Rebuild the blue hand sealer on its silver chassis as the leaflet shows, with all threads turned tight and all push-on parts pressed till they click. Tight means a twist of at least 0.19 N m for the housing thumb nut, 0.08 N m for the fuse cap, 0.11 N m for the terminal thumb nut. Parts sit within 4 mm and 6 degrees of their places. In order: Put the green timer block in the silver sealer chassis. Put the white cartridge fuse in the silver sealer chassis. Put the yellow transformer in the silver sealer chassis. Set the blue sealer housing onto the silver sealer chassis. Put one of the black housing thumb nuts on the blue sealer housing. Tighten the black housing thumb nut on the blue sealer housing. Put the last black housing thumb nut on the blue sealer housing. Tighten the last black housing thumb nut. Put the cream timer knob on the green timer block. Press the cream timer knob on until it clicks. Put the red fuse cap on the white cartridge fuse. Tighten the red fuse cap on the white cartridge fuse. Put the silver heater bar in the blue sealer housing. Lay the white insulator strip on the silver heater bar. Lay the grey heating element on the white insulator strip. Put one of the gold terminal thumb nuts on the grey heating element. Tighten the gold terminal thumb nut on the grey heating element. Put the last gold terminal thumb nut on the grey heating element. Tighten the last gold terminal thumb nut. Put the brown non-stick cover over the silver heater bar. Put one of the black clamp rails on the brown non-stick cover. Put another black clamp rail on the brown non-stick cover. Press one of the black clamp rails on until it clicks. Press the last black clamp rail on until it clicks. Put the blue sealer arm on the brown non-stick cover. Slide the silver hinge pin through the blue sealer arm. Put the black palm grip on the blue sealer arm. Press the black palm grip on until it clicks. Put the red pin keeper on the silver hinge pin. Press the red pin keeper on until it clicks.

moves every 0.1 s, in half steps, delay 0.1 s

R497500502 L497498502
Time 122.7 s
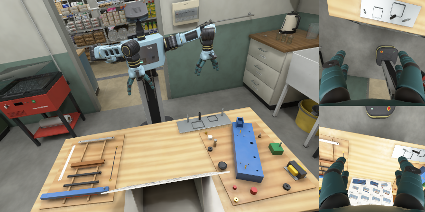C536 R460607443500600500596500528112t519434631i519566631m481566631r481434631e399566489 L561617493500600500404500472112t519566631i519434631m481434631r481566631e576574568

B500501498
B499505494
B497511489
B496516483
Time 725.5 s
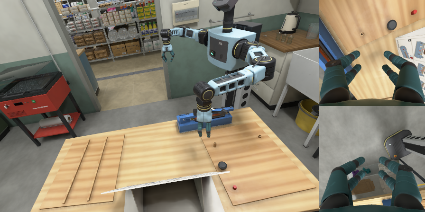C536 R502631595500600500599500484030t519477631i519523631m481524631r481476631e545592656 L538646389502600500477500403051t518534631i519466631m481466631r481534631e606588420

L546578415501442534500
L543582420498446534500
L539584425495448534500
L537580429494452532500
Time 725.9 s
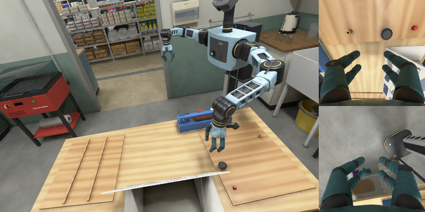C536 R502631595500600500599500484030t519477631i519523631m481524631r481476631e545592656 L544658375484599499508501400051t518534631i519466631m481466631r481534631e615593419

L534572439493458528500
L529562448494464522500
L521546464495474516500
L514532475494482512500
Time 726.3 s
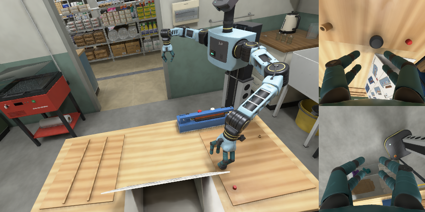C536 R502631595500600500599500484030t519477631i519523631m481524631r481476631e545592656 L549669365471595492530501405051t518534631i519466631m481466631r481534631e621597418

L508518487
hold
L503502500498498501500
hold
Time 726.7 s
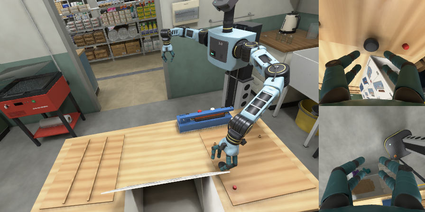C536 R502631595500600500599500484030t519477631i519523631m481524631r481476631e544592656 L550672363468594488536500407051t518534631i519466631m481466631r481534631e622598418

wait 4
L500498503
L498498504
hold
hold
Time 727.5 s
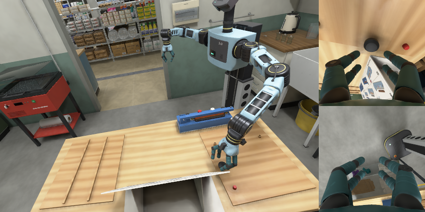C536 R502631595500600500599500484030t519477631i519523631m481524631r481476631e544592656 L550672363468594488536500407051t518534631i519466631m481466631r481534631e622598418

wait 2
L502502503
L502508503
L502520503
L502528503
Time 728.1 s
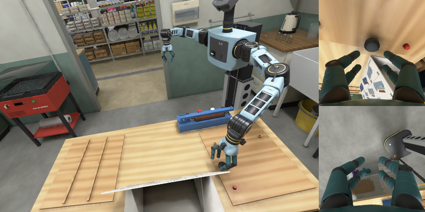C536 R502631595500600500599500484030t519477631i519523631m481524631r481476631e544592656 L550673363468594488536500407051t518534631i519466631m481466631r481534631e622598418

L501532502
L501532502
L501524502
L502518503
